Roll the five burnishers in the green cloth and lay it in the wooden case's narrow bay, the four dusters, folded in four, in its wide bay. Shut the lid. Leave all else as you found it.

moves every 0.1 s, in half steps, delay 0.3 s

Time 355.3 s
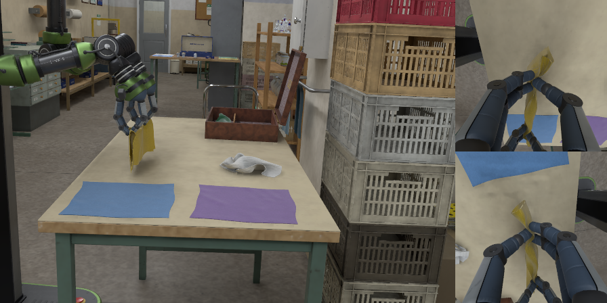C514 R431577604499600500400499506000t500493645i512505646m488505647e335534575 L433577640499600500600501496000t500511645i512497646m488497646e349535694

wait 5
R504504501 L504504501
R513508500 L513508500
R522514501 L521514499
R530518500 L529518498
R534522499 L533522497
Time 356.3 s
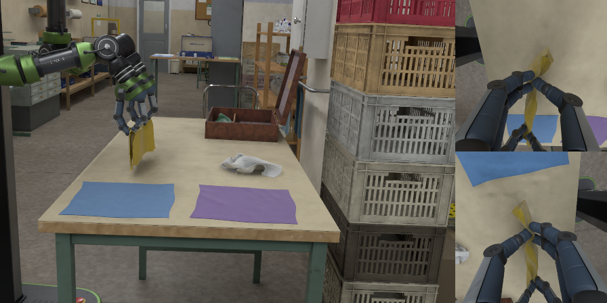C514 R432577604499600500400499506000t500493645i512505646m488505647e335534575 L434577640499600500600501496000t500511645i512497646m488497646e350535694

R535522498 L535524498
R535524498501500502500 L535524498501500502500
R538522500501500504500 L538524500499500504500
R540524499501500510500 L540524499499500511500
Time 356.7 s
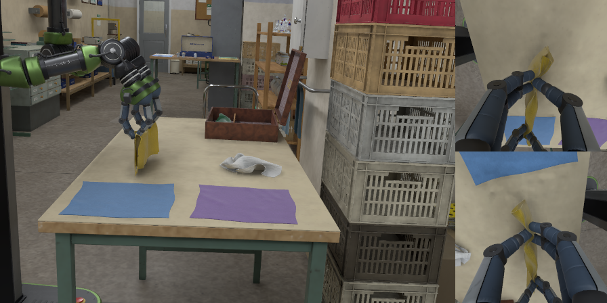C514 R437581604498600500400498506000t500493645i512505646m488505647e339535577 L438581640499600500600501496000t500511645i512497646m488497646e353535691

R544524500501500515500 L542524498501500515500
R546524499502500518500 L544524500502500518500
R546524497502500518500 L546524499502500518500
R546526499502500518500 L546526499502500518500
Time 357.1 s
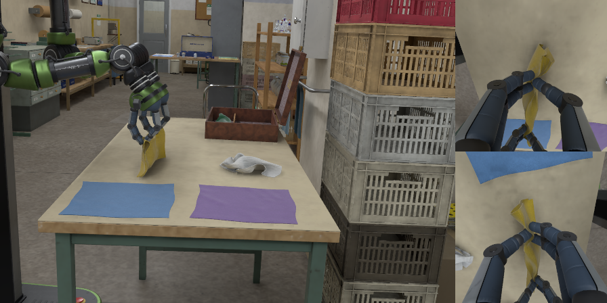C514 R443585604495600501400495506000t500493645i512505646m488505647e347535580 L445585639495600500600505496000t500511645i512497646m488497646e359535687

R544528498502500518500 L546528499502500518500
R546530499502500518500 L546530499500500519500
R546532499502500518500 L546532499500500519500
R546532499500500519500 L547532501502500518500
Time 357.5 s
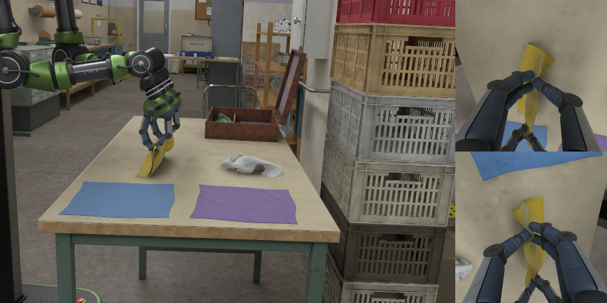C514 R451589603484599502401484506000t500493645i512505646m488505647e359534583 L452589639484599501599516496000t500511645i512497646m488497646e370534681

R546532499500500517500 L544532500502500518500
R546530499501500516500 L544530500501500516500
R546528497501500516500 L544530500501500516500
R544528498501500516500 L546528499501500516500
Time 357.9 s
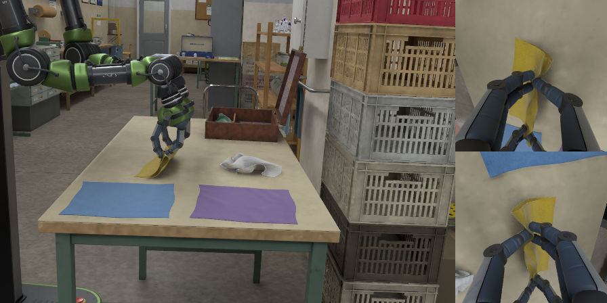C514 R458595603474596503404474505000t500493645i512505646m488505647e373531585 L460595639474596502596527496000t500511645i512497646m488497646e381530676

R542526500501500516500 L544526500501500515500
R538522500500500513500 L538522500500500513500
R530516500501500510500 L530518500501500510500
R518510498 L517510500
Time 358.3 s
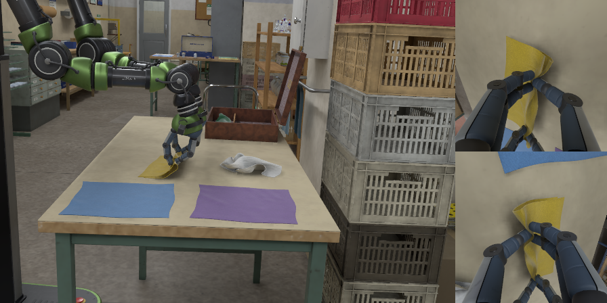C514 R465600603464593503407464505000t500493645i512505646m488505647e387525587 L467600639464593503593536497000t500510645i512497646m488497646e394525672

hold
R500500500
hold
hold
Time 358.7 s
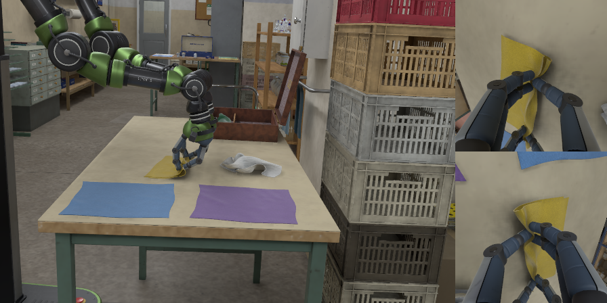C514 R470603603459591504409459505000t500493645i512505646m488505647e395521587 L472603638459591504591541497000t500510645i512497646m488497646e402520669

hold
R502498499t500512494i500492496m500491495 L502498499t500490496i500508496m500508496
R504498499t500506497i500497498m500496498 L504498501t500495498i500501498m500501498
R506496498t500495499i500507500m500507499 L506496500t500503500i500491500m500491500
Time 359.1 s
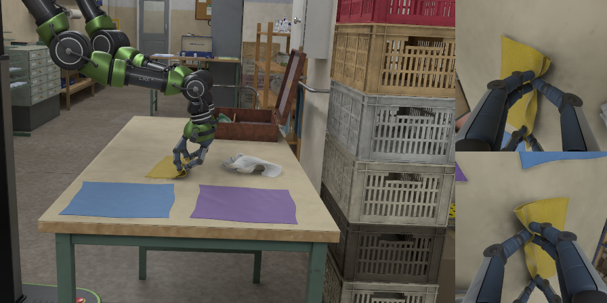C514 R470603603459591504409459505000t500493645i512505646m488505647e395521587 L472603638459591504591541497000t500510645i512497646m488497646e402520669

R506494498t500496500i500505500m500505500 L506494500t500503501
R506494500t500487501i500514501m500513500 L506492500t500511502i500485501m500485501
R506492500t500494501i500506501m500506501 L506492500t500505501i500493501m500493501
R506486500499502498500t500490500i500510500m500510500 L506486500499496498500t500508500i500491500m500491500
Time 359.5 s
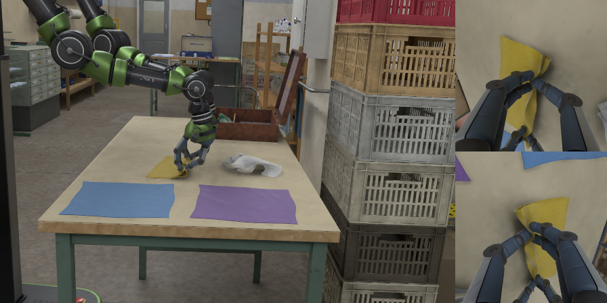C514 R471602602459591504409459505000t500492645i512507646m488507646e396520588 L473603638459591504591541497000t500511644i512494646m488494646e403520669

R506478500498504494500t500497500i500503500m500503500 L506478500500494494500t500503500i500497500m500496500
R506468500495506487500t500493500i500507500m500507500 L506466500502490487500t500507500i500493500m500493500
R503460501494508481500t500496500i500504500m500504500 L504456501502488482500t500503500i500496500m500496500
R500454500495510479500t500493500i500507500m500507500 L501454502505484477500t500506500i500493500m500494500
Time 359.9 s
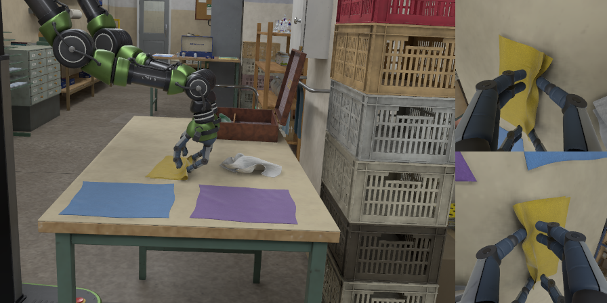C514 R473601602460591504409459505018t500482645i512517646m488517647e396520588 L474601638459591503591541498019t500519645i512483646m488483647e403519669

R499452498495512479500t500497500i500503500m500503500 L500454500504482475500t500503500i500496500m500496500
R496454493495512480500t500496500i500505500m500505500 L497462499504478480500t500504500i500496500m500496500
R490458489496514482500t500497500 L494466496503474484500t500503500i500497500m500497500
R478460480496514482500m500503500 L491472492504470488500
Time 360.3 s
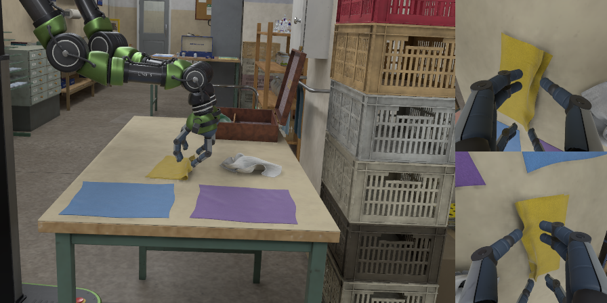C514 R474595602469595503406469511031t500475646i512523647m488523647e389524587 L475595638468595502595531505031t500525646i512477646m488477647e397523671

R469458471497514484500t500498500i500502500m500502500 L489472491504466488500t500502500i500498500m500498500
R459458461497514484500 L483474489504464488500
R452458453497516484500t500498500i500502500m500502500 L479474488504464486500t500502500i500498500m500498500
R446460447497516484500 L476476485504462486500
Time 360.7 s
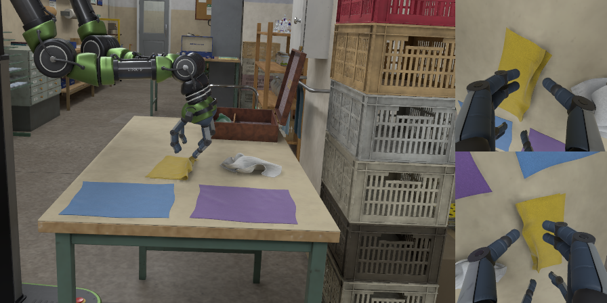C514 R473588600479598503404479519038t500472646i512527647m488527647e381528586 L475590637477597500596522519038t500528646i512473647m488473647e392526671

R441460444495516485500t500498500i500502500m500502500 L475476483506460485500i500498500m500498500
R438462443495514487500 L475480481506460485500t500501500
R438462441496512489500i500502500 L475482481506460485500t500501500m500498500
R438464443496512489500t500499500i500501500m500501500 L475484483504460486500t500501500i500499500
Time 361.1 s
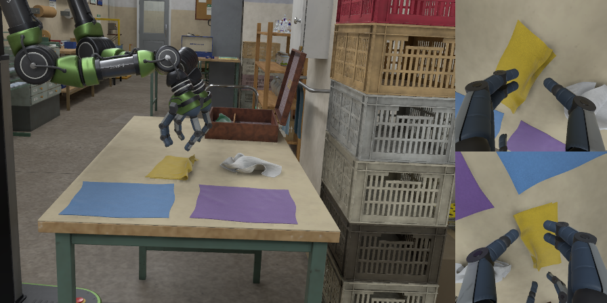C514 R465582593488599502404488527041t500470646i512529647m488529647e368532583 L472586635485599498591515539041t500530646i512471647m488472647e388527671

R441466446497510491500t500498500i500501500m500502500 L477486482504460488500t500502500i500499500
R446470453497508491500i500501500 L477490482504462488500
R450472460497506492500t500499500m500501500 L479492482504464488500i500499500
R457474466499506496500 L482496483503464490500
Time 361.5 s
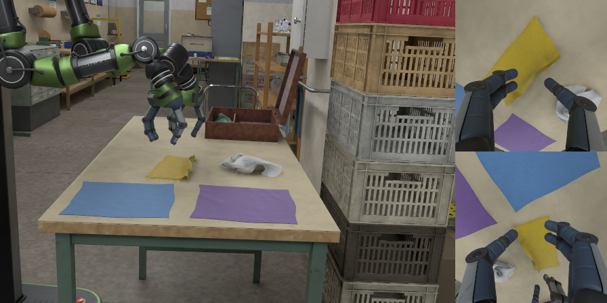C514 R456576583496600501406496534044t500469646i512530647m488530647e355534580 L469583632493600498581506559044t500531646i512470647m488470647e385528670

R461476471499506498500 L484502484502462495500
R462478475 L486508484502460499500
R462478477500504500500 L487514481500460500500
R462478477500504500500 L487518479500460500500
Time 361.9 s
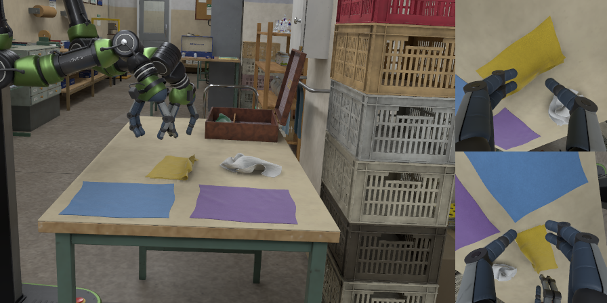C514 R448572577500600500407500538046t500468646i512531647m488531647e347535579 L466582629500600500567500574046t500532646i512469647m488470647e385528667

R465478478500504500500 L487522481500460500500
R466480480500504500500 L487524481500462500500
R468482481500504500500 L488524483500464500500
R471484484 L490524482500466500500
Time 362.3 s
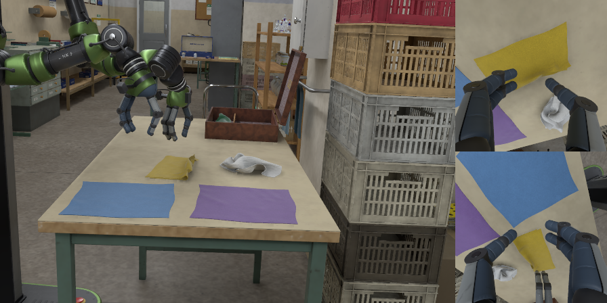C514 R443568573500600500408500540046t500468646i512531647m488531647e342535579 L464585626500600500549500587046t500532646i512469647m488470647e388526664

R474488486 L490524484498470501500
R480490490498502501500 L492522488500474500500
R483492493 L492518490500480500500
hold
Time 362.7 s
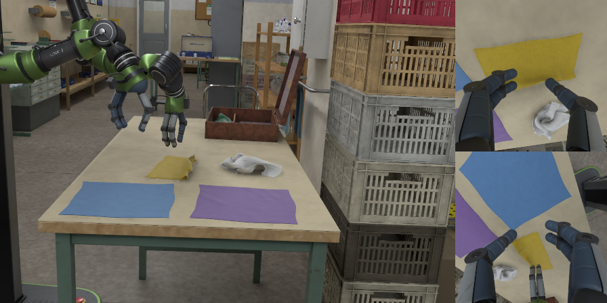C514 R438566570500600500409500542046t500468646i512531647m488531647e338535579 L462589623500600500530500595046t500532646i512469647m488470647e391523660

hold
L498500501
L498500501498498501500
R498498501
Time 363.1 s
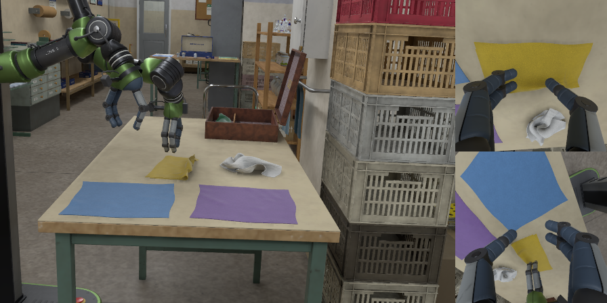C514 R435565568500600500409500542046t500468646i512531647m488531647e337535580 L461592621500600500520500598046t500532646i512469647m488470647e392522658

hold
L499498503500500500500
hold
L499500503
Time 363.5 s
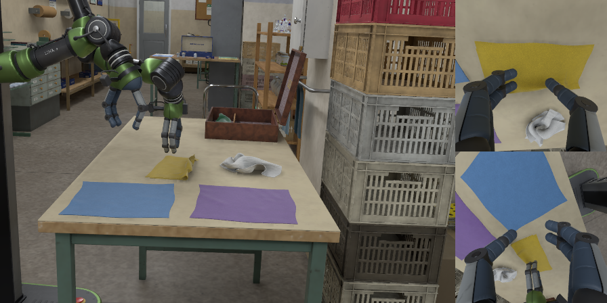C514 R435565568500600500409500542046t500468646i512531647m488531647e337535580 L461592621500600500519500598046t500532646i512469647m488470647e392522658

L498506501500498500500
L499514503
L499522503500496500500
L499528504500494500500
L499534504500494500500
L499536504500492500500
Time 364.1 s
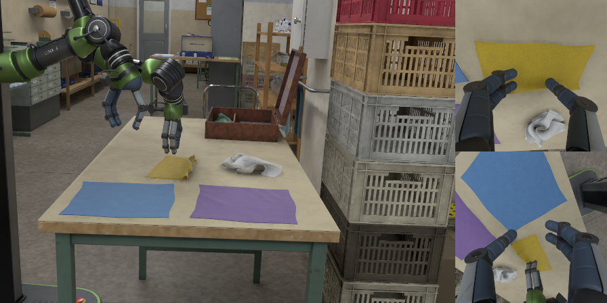C514 R435564568500600500409500542046t500468646i512531647m488531647e337535580 L461593621500600500518500598046t500532646i512469647m488470647e393521658

L499536503499492498500
L499534503
L499530503500494500500
L499524503
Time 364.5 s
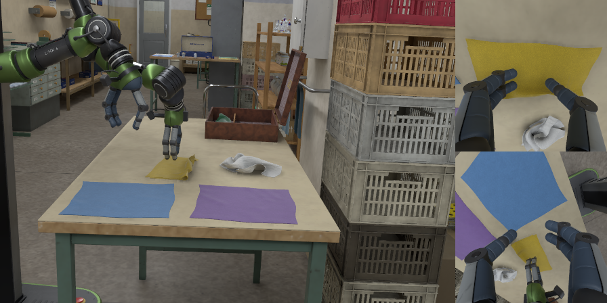C514 R435565568500600500409500542046t500468646i512531647m488531647e337535580 L462599622500600500514500599046t500532646i512469647m488470647e395520657

L499514503
hold
hold
hold
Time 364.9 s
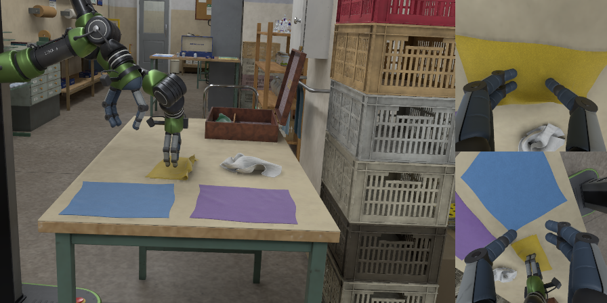C514 R435564568500600500409500542046t500468646i512531647m488531647e337535580 L462604622500600500511500599046t500532646i512469647m488470647e397518655

hold
L499502503
L499504503
L499506503
L498508501
L496508501
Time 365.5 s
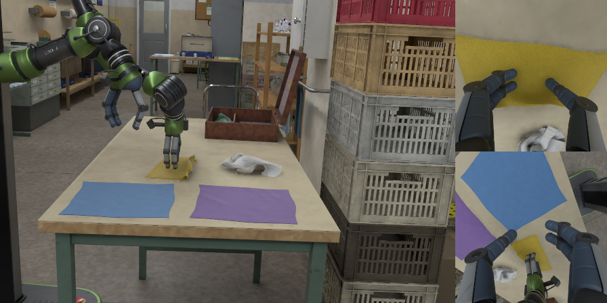C514 R435565568500600500409500542046t500468646i512531647m488531647e337535580 L462605622500600500511500599046t500532646i512469647m488470647e397518655

L498508501
Lm500499500
hold
L499504503
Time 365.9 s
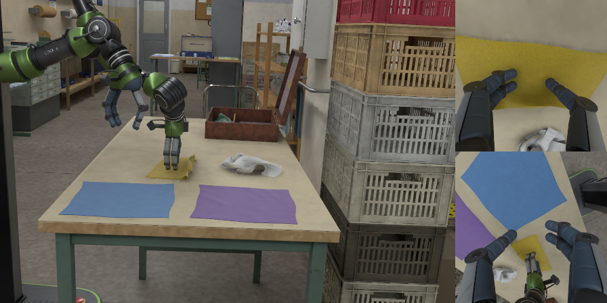C514 R435564568500600500409500542046t500468646i512531647m488531647e337535580 L462606622500600500511500599046t500532646i512470646m488470647e398518655

Lt500499500
Li500499500m500498500
Li500498501
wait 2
Lt500495500i500504500m500504500
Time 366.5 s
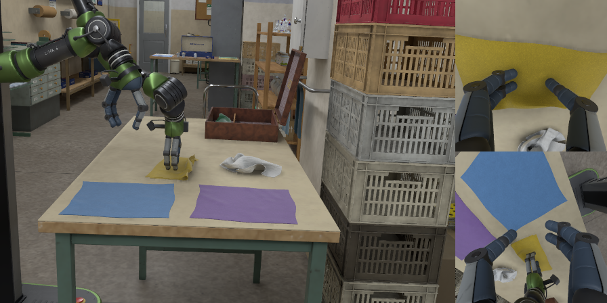C514 R435564568500600500409500542046t500468646i512531647m488531647e337535580 L462606622500600500511500599046t500532645i512469646m488469646e398518655

Li500505500
Lt500495500
Lt500495500i500505500m500504500
Lt500495500i500505500m500504500
Lt500495500i500505500m500504500
Lt500495500i500505500m500504500
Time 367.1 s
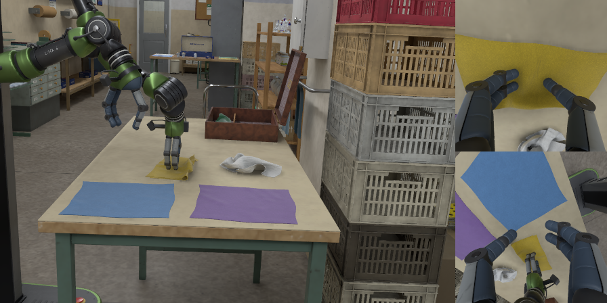C514 R435565568500600500409500542046t500468646i512531647m488531647e337535580 L462606622500600500511500599038t500528645i512473646m488473646e398517655

L496506501t500495500i500505500m500504500
Lt500495500m500504500
L496504501t500495500i500504500m500504500
Lt500496500i500504500m500504500
